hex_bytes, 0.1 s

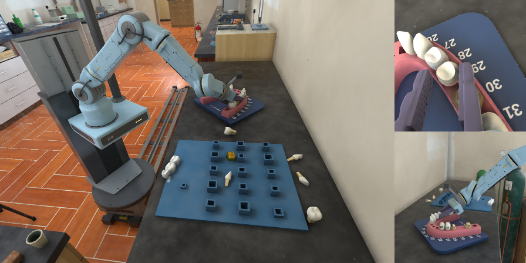R 166 424 787, 80 50 34, 38 1 -92, 30. Camera 491, -4 61 79, 100 6 0

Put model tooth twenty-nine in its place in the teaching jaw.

8058017FD8008008007B4
